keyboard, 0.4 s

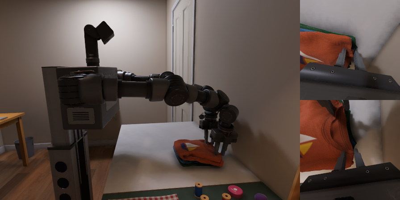R 333 411 757, -9 98 16, 99 8 7, 25. L 325 410 876, -7 98 -17, 99 9 7, 25. Base. Camera 468, 0 18 98, 100 2 0

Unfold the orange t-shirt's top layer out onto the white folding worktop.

R> a5 x8 L> a5 r1 x7
